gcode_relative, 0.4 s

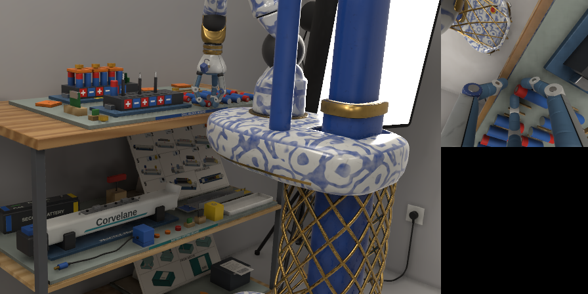R 365 -53 889, 0 0 -100, 100 -1 0, 27, tips 0 -22 146, 19 11 147, -19 11 147. Base. Camera -839 1209 1186, 65 -72 -24, -73 -68 5

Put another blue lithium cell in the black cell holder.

G91 G1 X1.2 Y-0.1 Z-0.7 A-0.3 B0.5 C0.0 S5.3
M100 (thumb) 0.0 2.1 -1.0
M100 (index) -3.3 -1.7 -2.0
M100 (middle) 3.2 -1.7 -2.0
